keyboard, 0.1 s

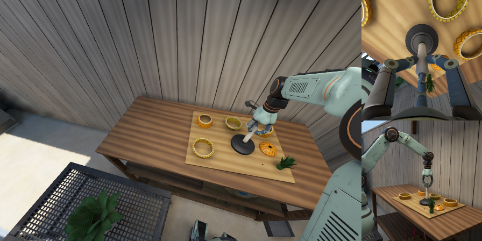R 377 503 370, 0 100 0, 99 0 12, 17, tips 0 -16 146, 15 8 146, -14 8 145. Base. Camera 672, 0 76 65, 100 0 0

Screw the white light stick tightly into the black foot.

> e5 x3
